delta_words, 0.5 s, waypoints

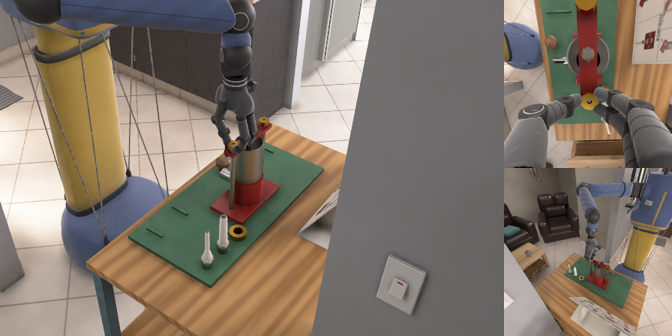R -10 892 1212, 0 100 1, 76 1 -65, 19, tips 0 -22 176, 15 20 177, -15 21 178. Base. Camera 2030, 3 63 78, 100 -5 0

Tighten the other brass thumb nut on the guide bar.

R right 1 down 1 cw 16 close 15t500505498i500497499m500496499 B500500500
